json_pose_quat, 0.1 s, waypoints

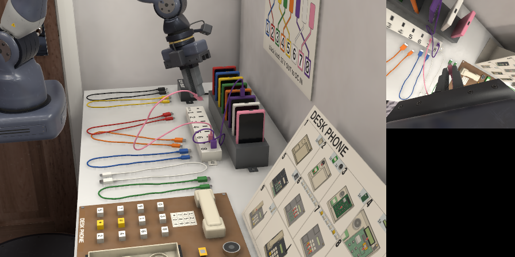R 524 -250 1013, 24 -24 -94, 70 -64 34, 11. Base. Camera 312 -1496 1535, 14 88 -44, 99 -17 -1
{"arm": {"position": [0.524, -0.250, 1.013], "rotation": [0.159, 0.902, 0.396, 0.062], "gripper": 0.011}, "base": [0.000, 0.000, 0.000]}

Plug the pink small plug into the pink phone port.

{"arm": {"position": [0.536, -0.258, 1.015], "rotation": [0.177, 0.878, 0.444, 0.017], "gripper": 0.000}}
